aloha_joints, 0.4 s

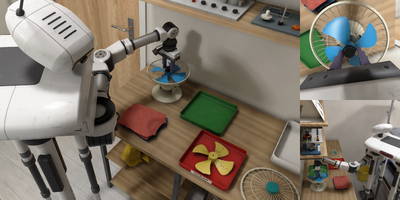R joints -96 97 84 74 85 98 160, 556 523 185, 1 0 -100, -67 74 0, 42. Torso joints 628. Base. Camera 375 -647 1059, 5 73 -69, 100 -7 0
[-1.677, 1.690, 1.459, 1.287, 1.485, 1.705, 2.786, 0.38, 0.628, 0.000, 0.000, 0.000]

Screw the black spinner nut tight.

[-1.677, 1.702, 1.475, 1.286, 1.468, 1.695, 2.214, 0.38, 0.628, 0.000, 0.000, 0.000]
